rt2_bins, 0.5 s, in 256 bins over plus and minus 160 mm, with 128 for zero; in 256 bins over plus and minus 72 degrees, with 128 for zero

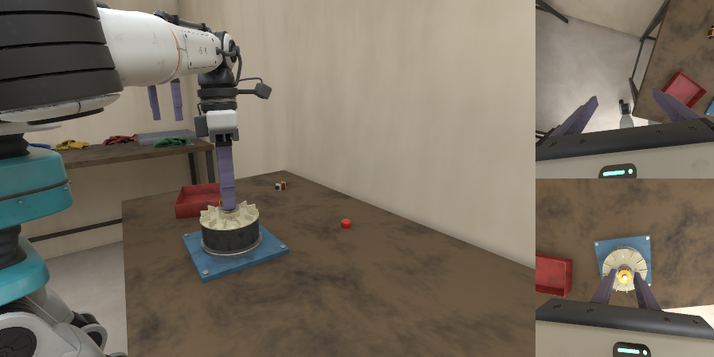R 298 -423 107, 0 0 -100, -62 -79 0, 42. L 500 80 239, 0 0 -100, 0 -100 0, 128. Base. Camera -35 -801 292, 74 61 -29, 63 -78 -5

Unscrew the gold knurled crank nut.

0 128 128 128 128 128 23 170 128 128 128 128 128 128 0 128 128 128
